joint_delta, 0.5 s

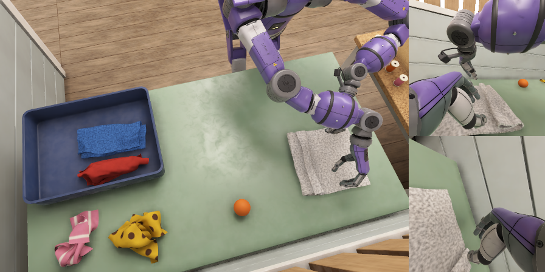R joints 101 -8 -85 52 21 -81 39, 660 45 83, 17 -56 -81, 96 26 2, 36, tips 15 21 124, 21 72 125, 4 72 125, -13 72 122. L joints 68 64 -78 128 -16 -31 124, 459 78 74, 24 -69 -68, -95 -4 -29, 36, tips 15 -21 124, 21 -72 125, 4 -72 126, -12 -72 122. Torso joints 405. Base. Camera 759 -491 1040, -36 10 -93, 25 97 1

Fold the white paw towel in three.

R499520513520513490539499t500499500i500500500m500500500r500500500 L582480444493605492403501t500500500i500500500m501500500 B500500500
